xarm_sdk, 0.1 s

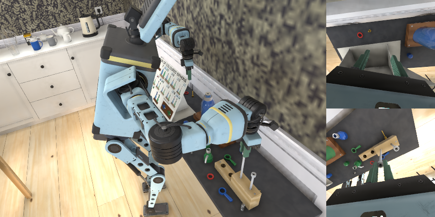R 442 -475 254, 0 -1 -100, 3 -100 1, 16. L 363 222 221, 0 0 -100, -3 -100 0, 61. Base. Camera 141 -1027 941, 2 80 -61, 99 -11 -11
right.set_servo_cartesian([442.2, -474.7, 253.6, 179.7, -0.2, 1.8])
right.set_gripper_position(123)
left.set_servo_cartesian([362.8, 222.2, 221.2, -179.9, 0.0, -1.7])
left.set_gripper_position(469)
base.move(0.0, 0.0, 0.0)

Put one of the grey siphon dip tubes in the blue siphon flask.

right.set_servo_cartesian([442.5, -468.7, 307.0, 179.8, 0.0, 1.8])
right.set_gripper_position(0)
left.set_servo_cartesian([362.9, 222.2, 221.0, -179.9, 0.0, -1.7])
base.move(0.1, 0.0, 0.0)
